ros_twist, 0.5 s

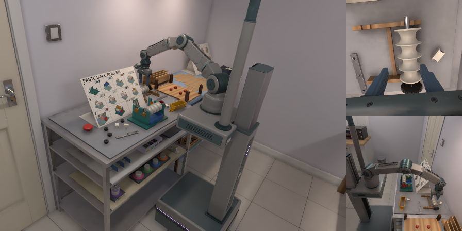R 711 -115 109, -1 1 -100, 100 0 -1, 59. Base. Camera -427 1211 804, 47 -74 -48, -80 -58 12

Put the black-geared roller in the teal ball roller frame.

twist: {linear: {x: 0.019, y: -0.008, z: -0.018}, angular: {x: 0.00, y: 0.00, z: 0.00}}
gripper: {position: 0.059}
cmd_vel: {linear: {x: 0.000, y: 0.000}, angular: {z: 0.000}}
